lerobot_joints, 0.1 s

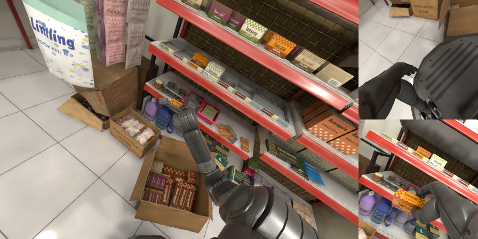R joints 26 33 14 128 -21 -92 60, 505 -523 639, 32 -40 -86, 28 -83 49, 24, tips 17 28 124, 25 68 125, 8 67 124, -10 43 56, -22 42 51. L joints -26 14 -14 121 10 -47 2, 170 131 304, -35 -13 -93, -91 28 31, 96, tips 15 12 123, 21 -106 124, 4 -106 125, -13 -107 122, -28 -104 102. Torso joints 27. Base. Head -48 29. Camera 286 -69 1050, 30 -65 -70, -66 -67 34
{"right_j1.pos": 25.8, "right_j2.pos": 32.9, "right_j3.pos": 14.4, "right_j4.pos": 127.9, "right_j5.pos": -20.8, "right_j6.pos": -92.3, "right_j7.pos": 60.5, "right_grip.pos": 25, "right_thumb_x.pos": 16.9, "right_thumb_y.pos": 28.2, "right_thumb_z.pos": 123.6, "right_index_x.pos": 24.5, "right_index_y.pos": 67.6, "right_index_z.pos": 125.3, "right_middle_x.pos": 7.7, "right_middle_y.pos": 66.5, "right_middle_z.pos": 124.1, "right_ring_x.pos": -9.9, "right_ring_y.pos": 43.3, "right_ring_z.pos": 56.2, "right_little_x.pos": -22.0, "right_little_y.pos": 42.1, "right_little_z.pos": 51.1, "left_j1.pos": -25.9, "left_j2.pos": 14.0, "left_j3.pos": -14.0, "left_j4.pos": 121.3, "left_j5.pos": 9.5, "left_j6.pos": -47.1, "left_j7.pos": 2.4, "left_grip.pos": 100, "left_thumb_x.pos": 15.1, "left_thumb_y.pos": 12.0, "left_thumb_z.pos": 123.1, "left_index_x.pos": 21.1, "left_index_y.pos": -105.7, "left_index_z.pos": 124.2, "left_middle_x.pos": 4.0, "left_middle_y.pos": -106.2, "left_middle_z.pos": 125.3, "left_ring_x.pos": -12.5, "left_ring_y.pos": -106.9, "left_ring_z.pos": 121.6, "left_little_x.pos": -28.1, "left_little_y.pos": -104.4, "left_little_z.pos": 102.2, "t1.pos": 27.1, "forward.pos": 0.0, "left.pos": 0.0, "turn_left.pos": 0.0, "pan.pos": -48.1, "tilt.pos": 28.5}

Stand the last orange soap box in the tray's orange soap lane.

{"right_j1.pos": 37.9, "right_j2.pos": 38.2, "right_j3.pos": 14.1, "right_j4.pos": 123.6, "right_j5.pos": -16.1, "right_j6.pos": -97.4, "right_j7.pos": 55.3, "right_grip.pos": 10, "right_thumb_x.pos": 22.2, "right_thumb_y.pos": 67.2, "right_thumb_z.pos": 104.5, "right_index_x.pos": 21.7, "right_index_y.pos": 49.2, "right_index_z.pos": 119.6, "right_middle_x.pos": 5.7, "right_middle_y.pos": 47.7, "right_middle_z.pos": 116.0, "right_ring_x.pos": -10.0, "right_ring_y.pos": 43.1, "right_ring_z.pos": 55.8, "right_little_x.pos": -21.7, "right_little_y.pos": 42.1, "right_little_z.pos": 51.2, "left_j1.pos": -25.9, "left_j2.pos": 14.0, "left_j3.pos": -14.0, "left_j4.pos": 121.4, "left_j5.pos": 9.5, "left_j6.pos": -47.2, "left_j7.pos": 2.4, "left_grip.pos": 100, "left_thumb_x.pos": 15.0, "left_thumb_y.pos": 12.0, "left_thumb_z.pos": 123.1, "left_index_x.pos": 21.1, "left_index_y.pos": -105.7, "left_index_z.pos": 124.2, "left_middle_x.pos": 4.0, "left_middle_y.pos": -106.2, "left_middle_z.pos": 125.3, "left_ring_x.pos": -12.5, "left_ring_y.pos": -106.9, "left_ring_z.pos": 121.5, "left_little_x.pos": -28.1, "left_little_y.pos": -104.4, "left_little_z.pos": 102.2, "t1.pos": 26.8, "forward.pos": 0.0, "left.pos": 0.0, "turn_left.pos": 0.0, "pan.pos": -48.1, "tilt.pos": 28.6}
